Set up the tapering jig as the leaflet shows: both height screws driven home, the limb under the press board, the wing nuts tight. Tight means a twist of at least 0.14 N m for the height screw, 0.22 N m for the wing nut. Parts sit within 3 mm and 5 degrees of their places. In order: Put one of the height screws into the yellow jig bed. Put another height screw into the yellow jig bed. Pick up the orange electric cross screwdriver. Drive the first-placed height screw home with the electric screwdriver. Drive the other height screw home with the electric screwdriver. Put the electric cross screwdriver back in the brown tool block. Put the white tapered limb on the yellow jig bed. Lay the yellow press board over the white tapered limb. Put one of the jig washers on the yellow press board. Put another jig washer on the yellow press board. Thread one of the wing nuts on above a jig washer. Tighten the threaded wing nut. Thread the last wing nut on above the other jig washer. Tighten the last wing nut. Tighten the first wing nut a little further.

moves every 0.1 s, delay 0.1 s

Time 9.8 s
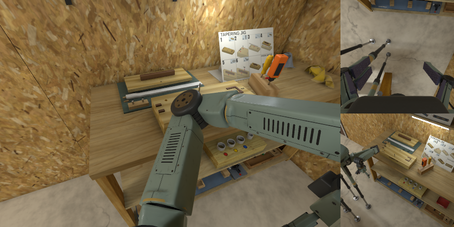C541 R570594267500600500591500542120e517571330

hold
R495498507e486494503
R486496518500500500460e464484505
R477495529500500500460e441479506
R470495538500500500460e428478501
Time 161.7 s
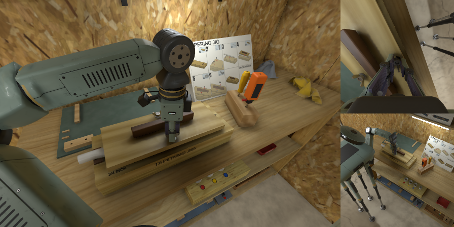C541 R503588323501600500477500403015e423548287

R499500500500557500500e500514510
R499500501500557500500e500505504
R499500501501556500500e500499499
R499500501501557500500e500498498
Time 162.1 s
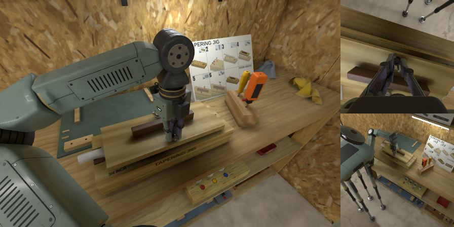C541 R503588323500600499412500452015e423552290

R500500501501556500500e500500500
R500500501500556500500e501501502
R500500501500557500500e501499500
R500500501500557500500e500498499
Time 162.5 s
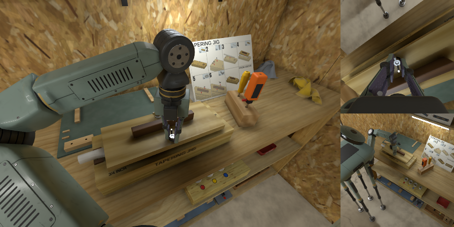C541 R503588324500600500402500522015e423552290

R500500501501557500500e500500500
R500500501501556500500e500501501
R501500501500557500500e500499500
R501500501500557500500e500498499
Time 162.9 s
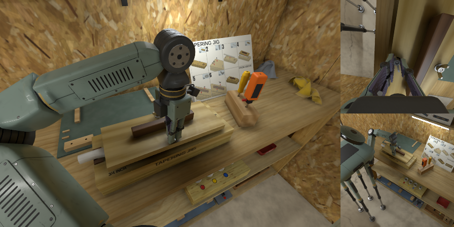C541 R503588324500600500450500587015e423552290

R501500500500556500500e500501501
R501500500500557500500e500501501
R501500500500556500500e499499499
R501500500500557500500e500498499
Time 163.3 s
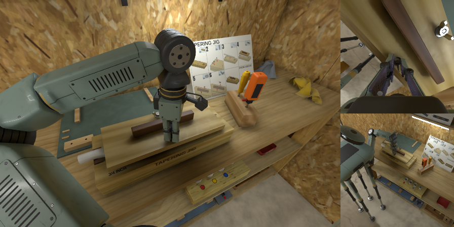C541 R503588324500600500531500595015e423552290

R501500500500557500500e500501501
R500500500500558500500e500502501
R500500499500557500500e500499499
R500500499500557500500e500498498
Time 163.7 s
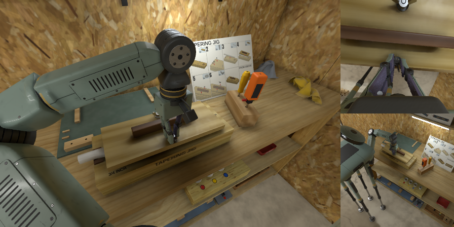C541 R503588324500600500591500541015e423552290

R500500499500556500500e500501500
R500500499500557500500e500503502
R500500499500557500500e500513509
R500500499500554500517e500509506
